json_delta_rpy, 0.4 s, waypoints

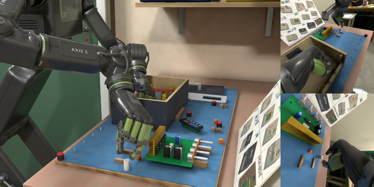R 397 -454 58, -23 -39 -89, 86 -52 0, 12, tips 15 27 124, 15 65 125, 6 44 74, -10 40 66, -22 39 59. L 347 -163 44, -32 -32 -89, -72 69 0, 7, tips 15 -31 124, 16 -63 125, 7 -44 69, -10 -40 62, -22 -40 56. Base. Camera 532 -1081 390, -16 94 -29, 99 16 -1

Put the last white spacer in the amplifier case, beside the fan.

{"right": {"position": {"x": 0.1, "y": -0.3, "z": 0.3}, "grip": 0.14, "thumb": {"thumb_x": -0.2, "thumb_y": 0.2, "thumb_z": -0.1}, "index": {"index_x": -0.2, "index_y": 2.1, "index_z": 0.3}, "middle": {"middle_x": -0.1, "middle_y": -0.4, "middle_z": 1.0}, "ring": {"ring_x": 0.0, "ring_y": -0.1, "ring_z": 0.0}, "little": {"little_x": 0.1, "little_y": 0.9, "little_z": 0.5}}, "left": {"position": {"x": 0.3, "y": 0.9, "z": 6.0}, "grip": 0.08, "thumb": {"thumb_x": 0.0, "thumb_y": 0.8, "thumb_z": 0.0}, "index": {"index_x": -0.1, "index_y": -0.1, "index_z": 0.0}, "middle": {"middle_x": -0.6, "middle_y": 0.1, "middle_z": 3.6}, "ring": {"ring_x": 0.0, "ring_y": 0.4, "ring_z": 2.5}, "little": {"little_x": 0.0, "little_y": 0.0, "little_z": 1.8}}, "base": {"forward": -0.1, "left": 0.0, "turn_left": 0.0}}
